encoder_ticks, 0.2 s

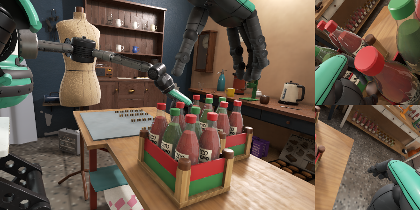R joints 68 118 -39 130 -87 73 -138, 355 -423 359, 0 1 -100, 94 -35 -1, 96, tips 15 -12 123, 21 106 124, 4 106 125, -13 107 122, -28 104 102. L joints 96 11 -103 68 77 -45 30, 611 -79 139, 0 0 -100, -82 58 0, 27, tips 15 -26 124, 24 -67 125, 6 -68 124, -11 -43 56, -22 -42 51. Torso joints 264. Base. Camera 93 -646 368, 57 80 -21, 82 -57 6
2827,3391,1602,3526,1059,2878,481,96,15,-12,123,21,106,124,4,106,125,-13,107,122,-28,104,102,3141,2169,881,2818,2925,1541,2391,27,15,-26,124,24,-67,125,6,-68,124,-11,-43,56,-22,-42,51,264,0,0,2048

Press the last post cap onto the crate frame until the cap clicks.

2827,3391,1602,3526,1059,2878,480,96,15,-12,123,21,106,124,4,106,125,-13,107,122,-28,104,102,3156,2167,867,2820,2942,1545,2393,20,15,-33,123,24,-66,125,6,-67,124,-10,-41,64,-21,-39,58,264,0,0,2048
